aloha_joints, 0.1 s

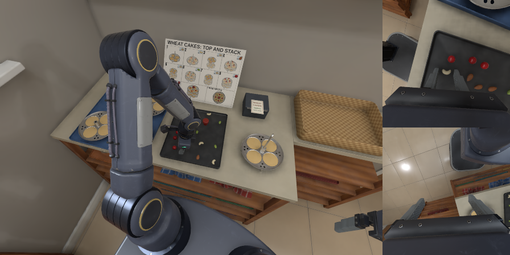R joints 8 -20 -3 126 -22 71 -4, 243 -315 266, 0 0 -100, 0 100 0, 110. L joints 1 39 -5 119 -51 35 -23, 374 255 29, -8 16 -98, 90 44 0, 37. Torso joints 515. Base. Head 27 54. Camera 37 33 739, 52 27 -81, 45 -89 0
[0.025, 0.688, -0.081, 2.072, -0.885, 0.612, -0.400, 0.34, 0.136, -0.342, -0.046, 2.200, -0.380, 1.243, -0.063, 1.00, 0.515, 0.000, 0.000, 0.000, 0.471, 0.942]

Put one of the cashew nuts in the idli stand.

[0.026, 0.716, -0.096, 2.068, -0.901, 0.585, -0.379, 0.34, 0.136, -0.342, -0.046, 2.200, -0.380, 1.243, -0.063, 1.00, 0.515, 0.000, 0.000, 0.000, 0.471, 0.942]
